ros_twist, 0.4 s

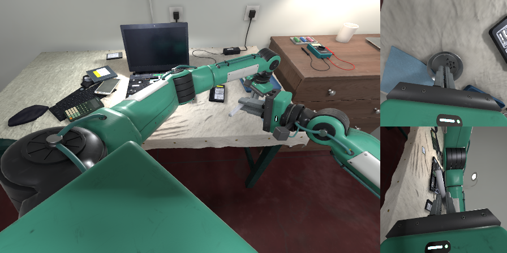R 510 197 224, 0 97 -26, 0 26 97, 11. L 775 253 27, 0 -1 -100, 35 94 -1, 4. Camera 114 53 578, 48 44 -76, 67 -74 0

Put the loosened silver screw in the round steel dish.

right_twist: {linear: {x: 0.000, y: 0.000, z: 0.000}, angular: {x: 0.00, y: 0.00, z: 0.00}}
right_gripper: {position: 0.000}
left_twist: {linear: {x: -0.001, y: 0.002, z: -0.010}, angular: {x: 0.00, y: 0.00, z: 0.00}}
left_gripper: {position: 0.000}
